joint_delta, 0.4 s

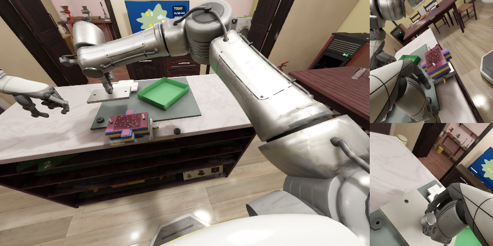R joints 109 22 -92 80 76 -62 77, 728 145 165, -1 1 -100, 98 20 -1, 18, tips 16 33 134, 26 69 136, 6 66 135, -11 47 60. L joints 76 79 -58 97 129 -76 -52, 606 319 158, 0 0 -100, -3 100 0, 24, tips 15 -23 122, 17 -78 123, 7 -47 80, -11 -44 72. Torso joints 627. Base. Head -19 46. Camera 133 -23 466, 66 -22 -72, -32 -95 0

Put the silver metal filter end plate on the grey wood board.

R446417480344483562441484t502541480i496474489m500480490r500500500 L501501500502501500502500t500500500i500500500m500500499r500500500 T499 B500500500 E500500
